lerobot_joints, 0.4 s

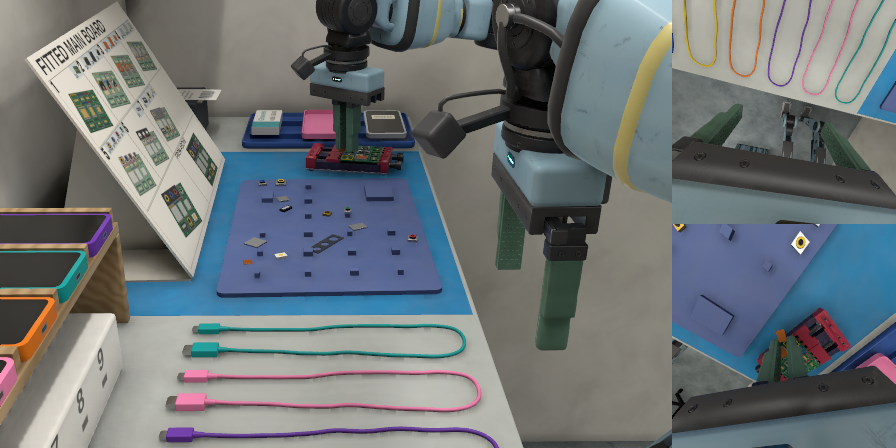R joints 119 66 -80 97 90 -98 -19, 512 -412 55, -1 0 -100, 77 -64 -1, 10. L joints 137 54 -83 124 108 -101 72, 405 226 143, 0 0 -100, 0 -100 0, 110. Torso joints 341. Base. Camera 572 722 426, -3 -91 -41, -100 4 0
{"right_j1.pos": 119.3, "right_j2.pos": 65.8, "right_j3.pos": -80.2, "right_j4.pos": 97.3, "right_j5.pos": 90.2, "right_j6.pos": -98.4, "right_j7.pos": -18.8, "right_grip.pos": 9, "left_j1.pos": 136.7, "left_j2.pos": 53.9, "left_j3.pos": -82.7, "left_j4.pos": 124.0, "left_j5.pos": 108.5, "left_j6.pos": -100.8, "left_j7.pos": 72.5, "left_grip.pos": 100, "t1.pos": 340.9, "forward.pos": 0.0, "left.pos": 0.0, "turn_left.pos": 0.0}

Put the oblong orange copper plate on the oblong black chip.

{"right_j1.pos": 118.7, "right_j2.pos": 70.9, "right_j3.pos": -79.4, "right_j4.pos": 101.3, "right_j5.pos": 90.6, "right_j6.pos": -98.4, "right_j7.pos": 16.5, "right_grip.pos": 7, "left_j1.pos": 136.7, "left_j2.pos": 53.9, "left_j3.pos": -82.7, "left_j4.pos": 124.1, "left_j5.pos": 108.5, "left_j6.pos": -100.8, "left_j7.pos": 72.5, "left_grip.pos": 100, "t1.pos": 339.8, "forward.pos": 0.0, "left.pos": 0.0, "turn_left.pos": 0.0}
